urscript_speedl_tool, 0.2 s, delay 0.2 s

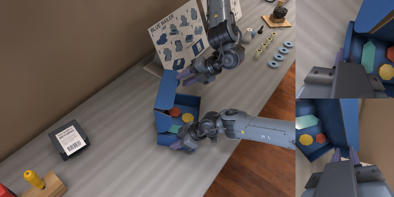R 133 612 635, -67 70 24, -69 -71 16, 30. L 105 809 460, -53 84 11, 23 1 97, 13. Base. Camera 1625, -1 75 66, 100 1 0

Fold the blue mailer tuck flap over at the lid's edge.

speedl(in_tool([-0.109, 0.057, -0.025, 0.41, -0.09, 1.02]), a=5) # right
rq_move(255) # right
speedl(in_tool([0.012, 0.006, -0.014, 0.00, 0.00, 0.00]), a=5) # left
rq_move(173) # left
set_base([0.000, 0.000, 0.00])
